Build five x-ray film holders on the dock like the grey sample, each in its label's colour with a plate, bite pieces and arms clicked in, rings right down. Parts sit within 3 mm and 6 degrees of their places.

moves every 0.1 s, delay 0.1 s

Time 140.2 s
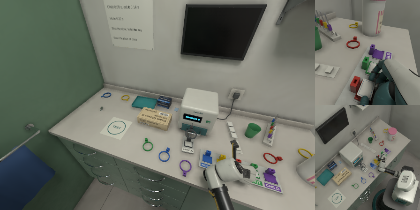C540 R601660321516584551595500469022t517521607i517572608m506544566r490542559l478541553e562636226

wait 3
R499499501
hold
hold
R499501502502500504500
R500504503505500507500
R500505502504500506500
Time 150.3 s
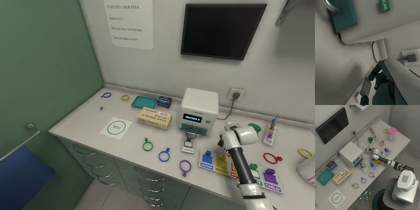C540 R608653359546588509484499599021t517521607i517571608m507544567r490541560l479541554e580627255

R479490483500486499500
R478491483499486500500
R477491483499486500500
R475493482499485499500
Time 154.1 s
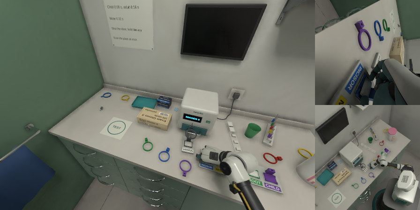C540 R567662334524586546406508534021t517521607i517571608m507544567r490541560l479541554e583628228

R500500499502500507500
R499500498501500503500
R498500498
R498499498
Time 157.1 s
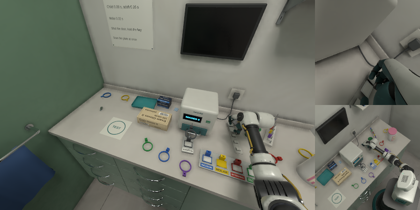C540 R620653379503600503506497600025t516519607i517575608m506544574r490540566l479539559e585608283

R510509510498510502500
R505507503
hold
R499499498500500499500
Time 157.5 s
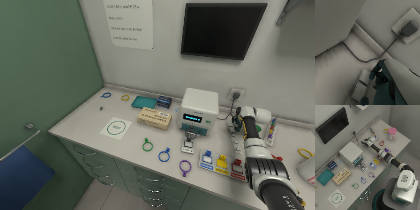C540 R624656383499600500518500598025t516519607i517575608m506544574r490540566l479539559e582603289

hold
R498498499
R498501499
R498508497501501499500
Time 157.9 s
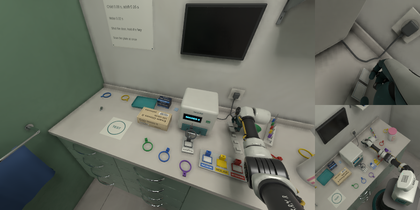C540 R624657383500600500519500598025t516519607i517575608m506544574r490540566l479539559e582603290

R498513496
R498514497
R499511498
R498508499
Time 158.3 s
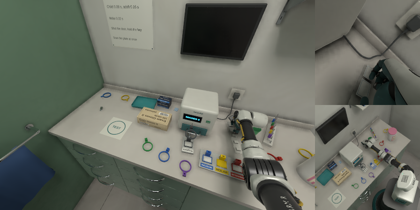C540 R624663383500600500519499598025t516519607i517575608m506544574r490540566l479539559e581604290

R498504499
R498502499
R499501498
hold
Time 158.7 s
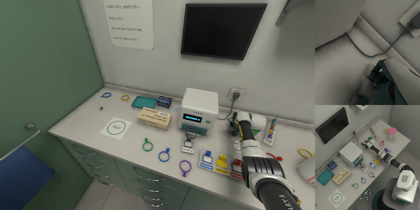C540 R624665383500600501519499598025t516519607i517575608m506544574r490540566l479539559e580603290

hold
hold
hold
hold
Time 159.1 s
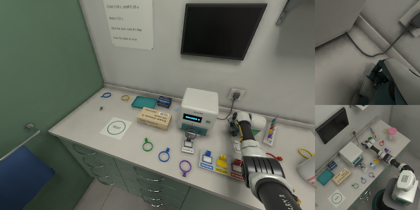C540 R624665383500600501519499598025t516519607i517575608m506544574r490540566l479539559e580603290

R498497497
hold
R499497497
hold
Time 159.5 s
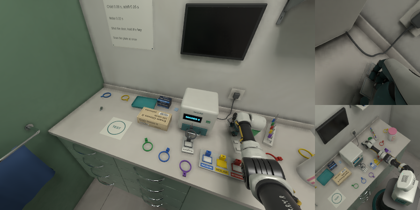C540 R624665382500600500519499598025t516519607i517575608m506544574r490540566l479539559e581604290

hold
Ri500498500
Rt500504500i500495500
Ri500495500
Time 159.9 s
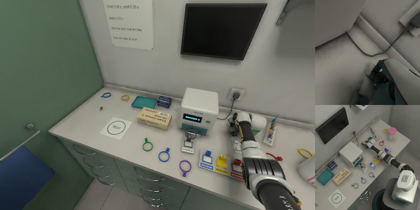C540 R624665382500600501519499598023t516520607i517573608m506544574r490540566l479539559e581604289

Ri500496500
Rt500499499i500498499
Rt500501499i501496498m500500497r500500498l500501498
Rt500502499r500500497l501500497
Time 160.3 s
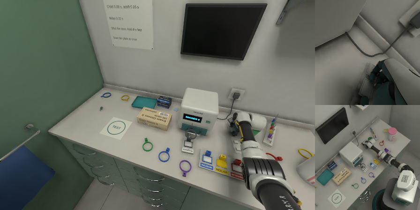C540 R624665382500600501519499598022t516520607i517571608m506544574r490540566l479539559e581604289

R498495499t500504499m500500497r500500497l501500497
R498492498i500496499m500500497r500500497l500500498
R499489498m500500497r500500497l500501498
R499488498m500500497
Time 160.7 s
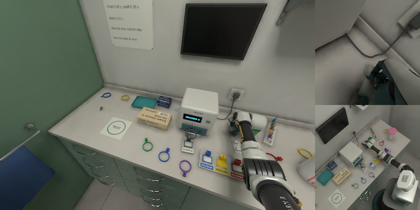C540 R624663382500600501519499598022t517521607i517572608m507544570r490540562l479539556e581605289

R499490498
Rm500500498r500501499l500501499
R499497498
hold
Rr499501499
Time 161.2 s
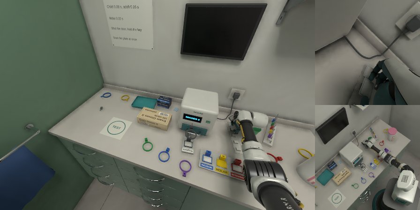C540 R624661382500600501519499598022t517521607i517572608m507544566r490541560l479541554e582605288

R499496499
R497489498500500501500
R494481495500502502500
R492473487500506503500
R492470477500511504500
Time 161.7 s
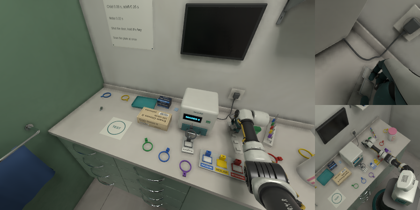C540 R622656381499600501521500598022t517521607i517572608m507544566r490541559l478541554e583608284

R497473464501518504500
R504480453501523503500
R509488447502526502500
R512494446502528501500
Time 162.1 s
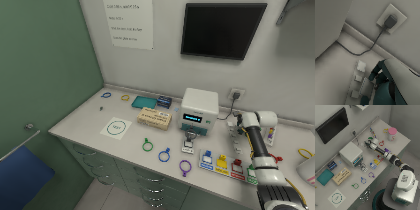C540 R622647369495600503543500590022t517521607i517572608m507544566r490541559l478541554e590614270

R511499446502528500500
R510501447501528499500
R508502446500528498500
R507502445500528498500
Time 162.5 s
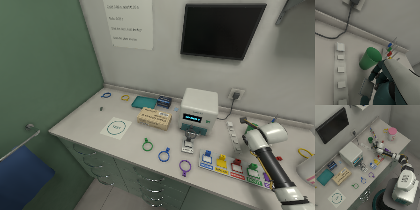C540 R627647344498600508578496563022t517521607i517572608m507544566r490541559l478541554e603613243

R505502446499529498500
R505502447498531498500
R505503451498531498500
R505504455499531498500
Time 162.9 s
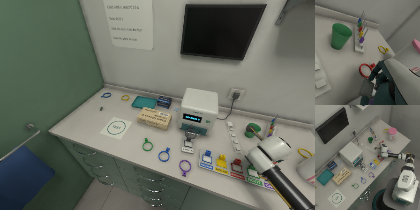C539 R630648323505600507596494526022t517521607i517572608m507544566r490541559l478541554e609607231

R506508462500531500500
R508512471501530502500
R508517483503525503500
R507520494504519504500
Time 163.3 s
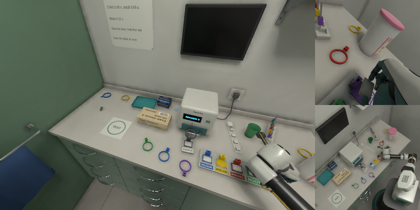C539 R633652308507600507598495483022t517521607i517572608m507544566r490541559l478541554e609607228

R505520500503512504500
R503516502502506502500
R501508502
R499502501
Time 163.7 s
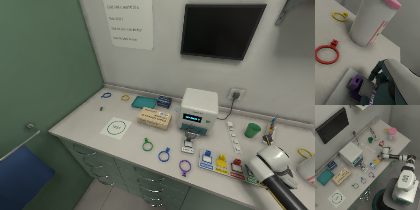C540 R635660308503599510595500468022t517521607i517572608m507544566r490541559l478541554e605612230

hold
hold
hold
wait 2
R499499502
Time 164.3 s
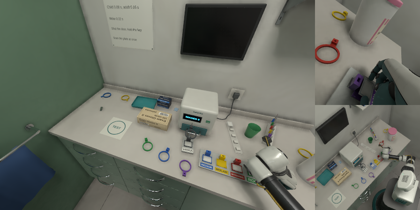C540 R635660308504599510595500468022t517521607i517572608m507544566r490541559l478541554e605612230

hold
hold
hold
R500502502500501496500
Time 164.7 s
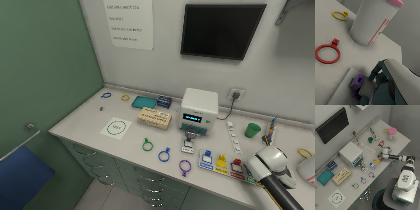C540 R635660308504599510595500468022t517521607i517572608m507544566r490541559l478541554e604613230

R500504503499501492500
R499505502498500493500
R499503501
R498502501500500499500
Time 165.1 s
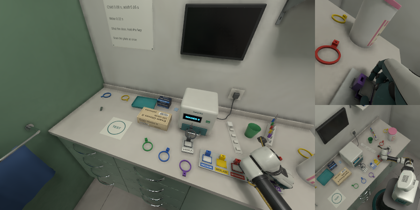C540 R635662309511599509594492468022t517521607i517572608m507544566r490541559l478541554e598618232

R498501500501500500500
R499500500502500504500
R500500500503500508500
R499500499502500507500
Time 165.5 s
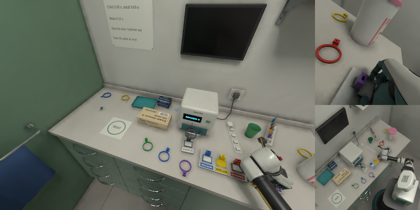C540 R635663309508599511595496468022t517521607i517572608m507544566r490541559l478541554e598618232

R499499498
R498499498
R498499498
hold
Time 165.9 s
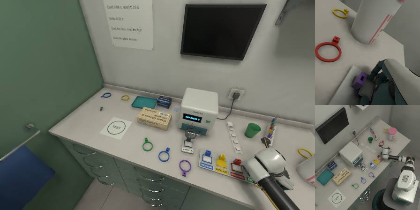C540 R635664308503599512595501468022t517521607i517572608m507544566r490541559l478541554e602614230

hold
hold
hold
Rt499502499
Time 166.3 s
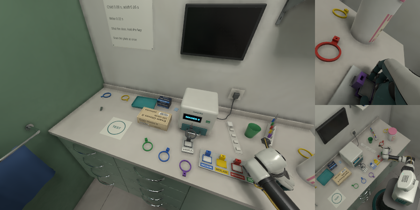C540 R635664308503599512595501468022t517521607i517572608m507544566r490541559l478541554e602614230

Rt500501500i500499500
Rt500499500i500501500
Rt499497500i500503500
Rt500497500
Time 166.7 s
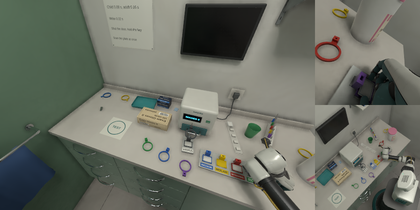C540 R635664308503599512595501468023t517520607i517572608m507544566r490541559l478541554e602614230

Rt500499500i500503500m500500503r500500502l500500502
R499497500m500500505r500498503
R499490501i500500499m500500506r500498504
R500481504499497500500l500500502
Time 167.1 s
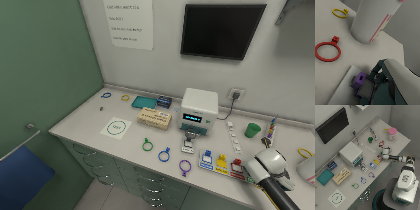C540 R635662308503599512595501468026t517518607i517575608m507543571r490540562l478541556e603613230

R503472514495490502500m500500503r500500502
R506466525490483504500r500500502l500500502
R508466534488476505500
R507469538489472505500r500501502l500499501
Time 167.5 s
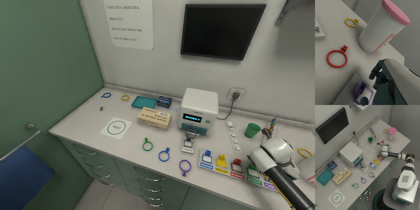C539 R637650317497600501599503490026t517518607i517575607m507543574r490539565l478541558e608608238

R503472541492470505500
R498476539495471505500l501499501
R494481534498476503500
R492487526500482501500
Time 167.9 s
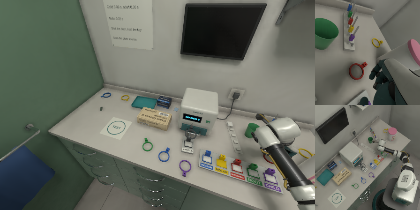C540 R637641332492599490595510528026t517518607i517575607m507543574r490540566l479540559e605609251

R494492515501490500500
hold
hold
hold
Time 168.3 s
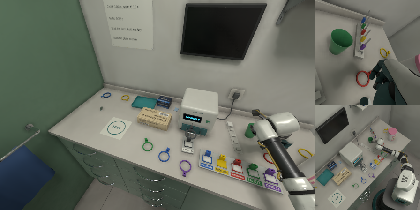C540 R636639336493599489592510537026t517518607i517575607m507543574r490540567l479540559e603610254

hold
hold
R498499499
hold
hold
